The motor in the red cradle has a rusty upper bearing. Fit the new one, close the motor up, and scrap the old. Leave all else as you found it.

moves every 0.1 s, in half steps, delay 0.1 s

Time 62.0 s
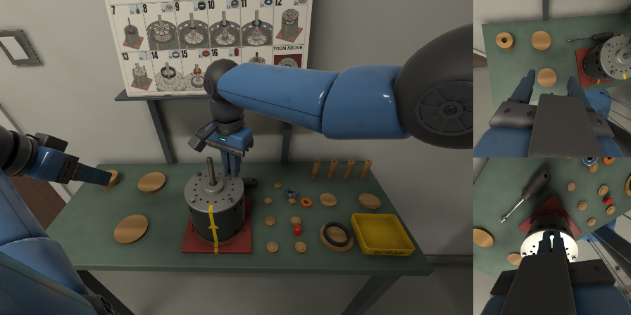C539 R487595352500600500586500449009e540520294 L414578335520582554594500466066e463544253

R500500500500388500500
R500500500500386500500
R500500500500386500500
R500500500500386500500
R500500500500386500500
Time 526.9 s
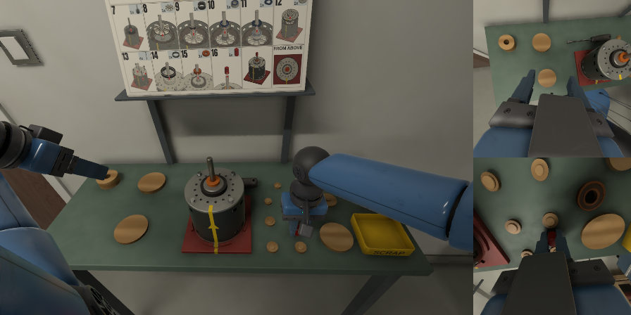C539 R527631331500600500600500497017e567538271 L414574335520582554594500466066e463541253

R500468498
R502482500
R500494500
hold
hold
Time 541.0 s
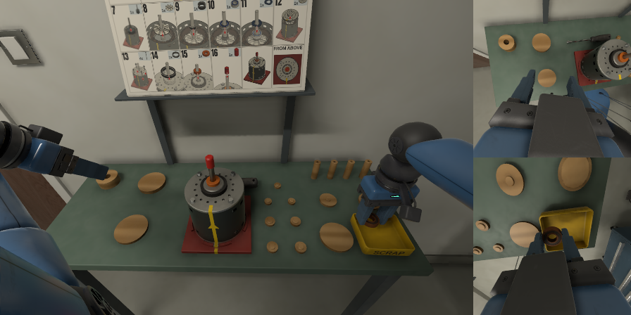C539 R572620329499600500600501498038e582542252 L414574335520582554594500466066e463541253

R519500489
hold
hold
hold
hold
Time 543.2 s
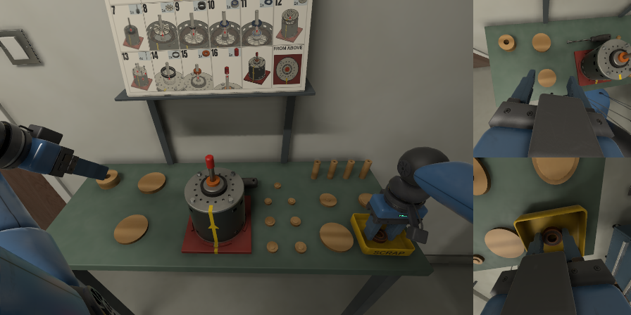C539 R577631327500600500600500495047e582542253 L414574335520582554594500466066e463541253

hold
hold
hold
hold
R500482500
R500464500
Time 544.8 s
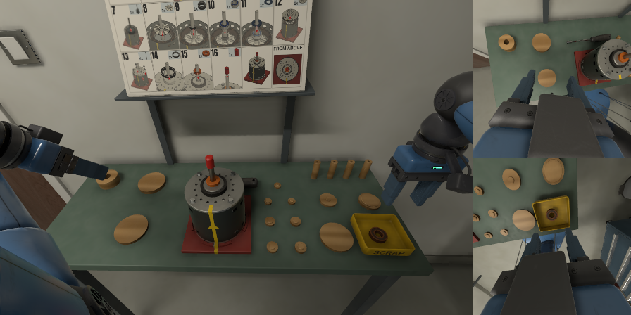C539 R577597327500600500600500495050e583542247 L414574335520582554594500466066e463541253

hold
hold
hold
hold
hold
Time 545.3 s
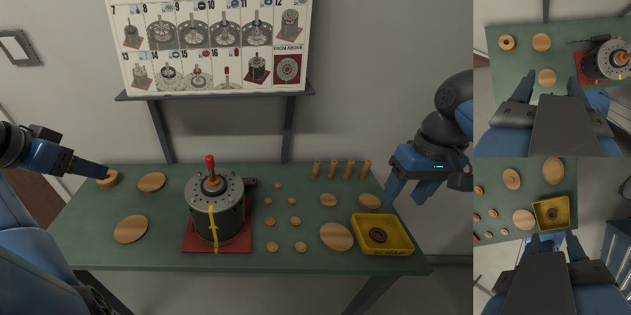C539 R577596327500600500600500495050e583542247 L414574335520582554594500466066e463541253

hold
hold
hold
hold
hold
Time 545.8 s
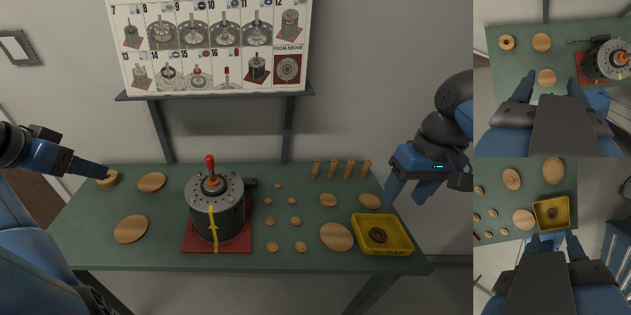C539 R577596326500600500600500495050e583542247 L414574335520582554594500466066e463541253

done
